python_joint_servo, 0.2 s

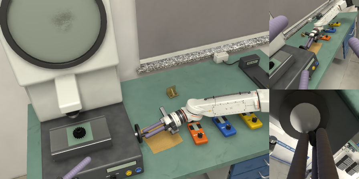R joints 101 82 63 102 11 -34 -3, 671 -321 101, 62 75 -21, -14 -16 -98, 18. L joints 142 37 31 88 65 -88 98, 608 76 379, -15 -98 -12, -99 16 -6, 116. Torso joints 654. Camera 285 349 1048, 40 -63 -66, -87 -48 -7
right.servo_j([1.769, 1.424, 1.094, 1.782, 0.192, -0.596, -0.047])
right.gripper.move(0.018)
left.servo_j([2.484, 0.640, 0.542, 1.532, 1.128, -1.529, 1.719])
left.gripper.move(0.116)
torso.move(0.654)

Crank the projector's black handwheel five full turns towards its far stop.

right.servo_j([1.795, 1.394, 1.095, 1.705, 0.191, -0.650, 0.009])
right.gripper.move(0.012)
left.servo_j([2.482, 0.638, 0.543, 1.530, 1.129, -1.529, 1.719])
